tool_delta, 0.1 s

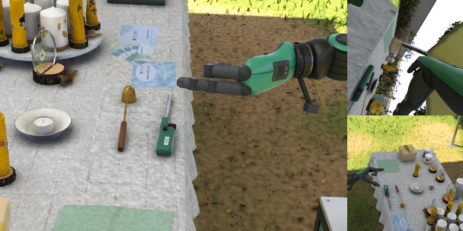R 68 442 949, -92 16 35, -38 -21 -90, 85, tips 22 -14 151, 22 130 153, 8 54 93. Camera 592, 2 49 87, 100 -5 0

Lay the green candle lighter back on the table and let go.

done
